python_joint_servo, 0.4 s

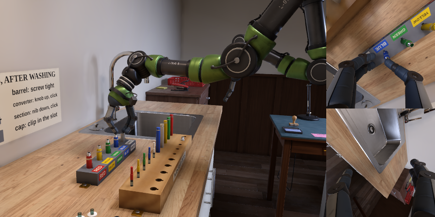R joints 20 -22 136 0 -108 2, 390 -339 201, 67 -27 -69, 64 -27 72, 126, tips 0 -75 146, 12 74 147, -12 74 147. L joints -12 26 65 -38 -73 -112, 662 167 95, 3 2 -100, 63 77 3, 19, tips 0 17 144, 12 -19 147, -12 -18 146. Torso joints 830. Base. Camera 260 1032 365, 27 -94 -20, -96 -28 2
right.servo_j([0.352, -0.385, 2.381, 0.001, -1.893, 0.035])
right.gripper.move(0.126)
right.move_thumb(0.000, -0.075, 0.146)
right.move_index(0.012, 0.074, 0.147)
right.move_middle(-0.012, 0.074, 0.147)
left.servo_j([-0.205, 0.462, 1.137, -0.658, -1.271, -1.956])
left.gripper.move(0.019)
left.move_thumb(0.000, 0.017, 0.144)
left.move_index(0.012, -0.019, 0.147)
left.move_middle(-0.012, -0.018, 0.146)
torso.move(0.830)
base.move(0.000, 0.000, 0.000)

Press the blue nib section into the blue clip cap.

right.servo_j([0.354, -0.386, 2.386, 0.001, -1.896, 0.033])
left.servo_j([-0.203, 0.447, 1.221, -0.626, -1.346, -2.003])
left.gripper.move(0.000)
left.move_thumb(0.000, -0.011, 0.129)
left.move_index(0.012, 0.006, 0.136)
left.move_middle(-0.012, 0.006, 0.136)
torso.move(0.829)
